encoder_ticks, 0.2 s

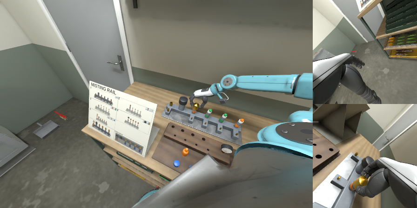R joints 56 96 -78 100 115 -31 -41, 385 -486 966, 0 0 -100, 89 47 0, 32, tips 15 23 125, 24 71 125, 6 70 126. L joints -58 35 11 111 22 -15 15, 150 400 754, 0 0 -100, -100 0 0, 96, tips 15 12 123, 21 -106 124, 4 -106 125. Torso joints 381. Base. Head -30 46. Camera 115 -40 1439, 61 -35 -71, -50 -87 0
2688,3136,1156,3190,3356,1691,1583,32,15,23,125,24,71,125,6,70,126,1387,2441,2170,3316,2293,1881,2216,96,15,12,123,21,-106,124,4,-106,125,381,0,0,2048,1709,2566

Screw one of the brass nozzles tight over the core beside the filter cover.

2686,3137,1157,3192,3349,1694,1594,24,15,28,125,24,66,125,6,64,126,1387,2441,2170,3316,2293,1881,2216,96,15,12,123,21,-106,124,4,-106,125,381,0,0,2048,1709,2566
